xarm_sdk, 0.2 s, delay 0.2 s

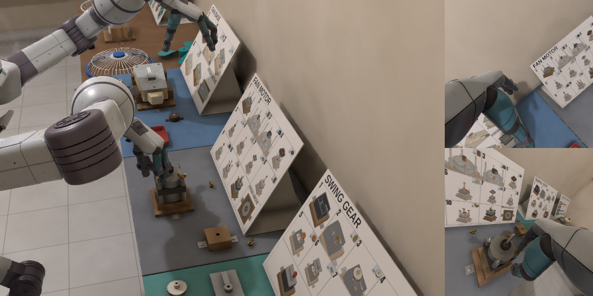R 601 -4 121, 4 -3 -100, 77 -64 5, 22, tips 21 30 153, 22 90 156, 9 54 93. L 710 397 320, 0 0 -100, -100 0 0, 119, tips 22 14 152, 30 -130 154, 6 -130 154. Camera 737 -1275 1004, 3 84 -54, 100 -5 -2
right.set_servo_cartesian([600.8, -3.9, 120.5, 177.1, -0.5, 50.5])
right.set_gripper_position(155)
right.move_thumb(21.2, 29.8, 153.5)
right.move_index(22.3, 89.6, 155.6)
right.move_middle(8.9, 54.1, 92.7)
left.set_servo_cartesian([709.7, 397.4, 320.4, 180.0, 0.0, -90.0])
left.set_gripper_position(850)
left.move_thumb(21.5, 13.7, 151.9)
left.move_index(29.9, -129.6, 153.6)
left.move_middle(5.8, -130.1, 154.5)

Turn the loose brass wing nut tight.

right.set_servo_cartesian([585.7, -5.4, 120.7, 177.2, -0.3, 50.4])
right.set_gripper_position(153)
right.move_thumb(21.1, 29.7, 153.5)
right.move_index(21.0, 87.4, 154.7)
right.move_middle(8.9, 54.2, 92.5)
left.set_servo_cartesian([709.3, 397.3, 320.8, 180.0, 0.0, -90.0])
